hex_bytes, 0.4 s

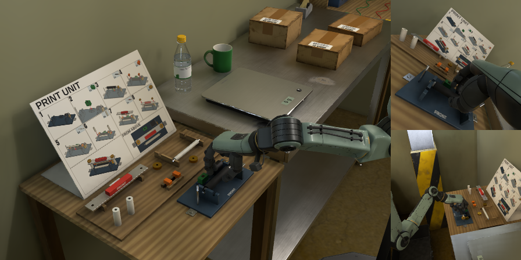R 53 799 975, -21 97 14, -77 -26 58, 26, tips 19 33 148, 31 77 150, 8 78 150, -13 51 67. Base. Camera 813, -1 56 83, 100 2 0

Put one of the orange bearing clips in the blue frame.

8BE969675800800800C1A80081580C80081080080080E8008017E2888800800800
